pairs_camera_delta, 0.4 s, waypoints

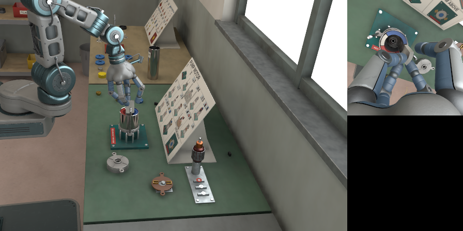R -178 -58 1521, 16 87 46, -11 48 -87, 2, tips 0 -8 157, 39 0 157, 0 13 157, -19 0 157. Base. Camera 919, 8 -86 -50

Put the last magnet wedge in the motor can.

position x=-6 y=+11 z=+6 rotation rx=-1.0 ry=+1.9 rz=-5.6 grip=-2 thumb thumb_x=+0 thumb_y=+15 thumb_z=-9 index index_x=+0 index_y=+0 index_z=+0 middle middle_x=+0 middle_y=-20 middle_z=-11 ring ring_x=+0 ring_y=+0 ring_z=+0 | base forward=+0 left=+0 turn_left=+0.0
